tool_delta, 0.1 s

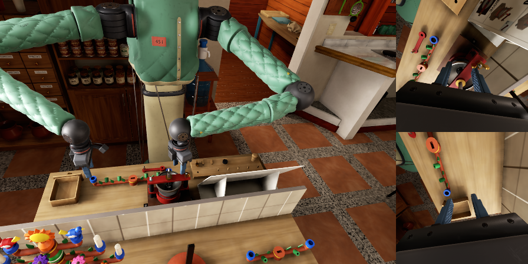R -382 764 609, 0 100 0, 20 0 -98, 43. L -17 754 644, 0 100 -1, 57 -1 -82, 46. Base. Camera 975, 6 65 76, 100 -9 0

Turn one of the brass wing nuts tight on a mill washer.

R500500500 L520495500500500501501 B500500500
